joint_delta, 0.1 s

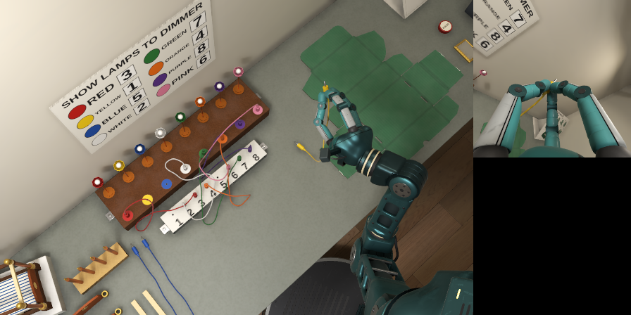R joints 78 21 135 67 -94 39, 356 -399 1223, 73 -67 13, -63 -60 49, 3, tips 0 -12 153, 3 2 149, -12 7 153. Torso joints 677. Base. Camera 352 89 2211, 13 -27 -96, -91 -41 0

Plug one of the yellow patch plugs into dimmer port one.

R515588510531477572497t500504498i501501501m506496497
